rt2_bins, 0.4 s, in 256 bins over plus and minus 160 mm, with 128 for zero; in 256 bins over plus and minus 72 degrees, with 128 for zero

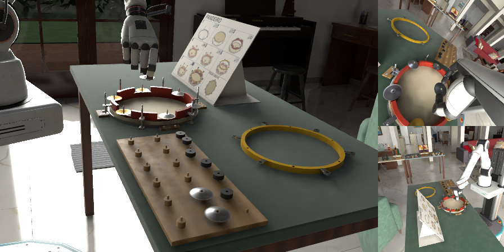R 517 32 100, -1 -1 -100, -42 -91 1, 20, tips 24 38 154, 24 96 156, 9 62 94, -14 59 85, -31 58 76. Base. Camera -146 -936 426, 61 69 -38, 76 -64 6

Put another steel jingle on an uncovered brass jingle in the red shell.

0 155 187 115 128 128 132 223 128 128 128 128 128 128 128 128 128 128 128 128 128 128 128 128 128 128
